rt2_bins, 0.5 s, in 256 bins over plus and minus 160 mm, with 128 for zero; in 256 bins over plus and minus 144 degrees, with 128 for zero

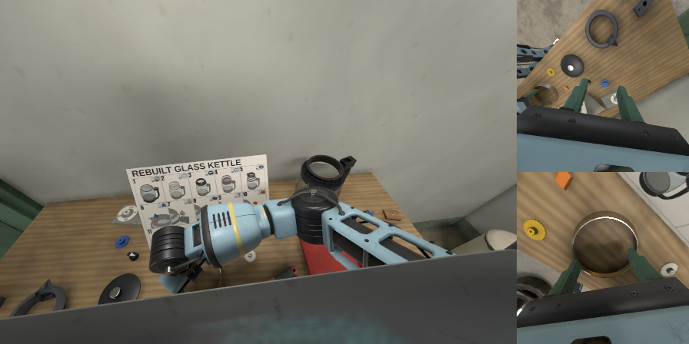R 263 151 61, 1 0 -100, 79 -61 0, 82. L 318 522 303, -2 0 -100, 80 61 -1, 50. Base. Camera 102 -10 637, 69 -8 -72, -12 -99 0

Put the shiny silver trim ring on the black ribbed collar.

0 131 127 107 128 128 128 8 128 128 128 128 128 128 140 128 128 128
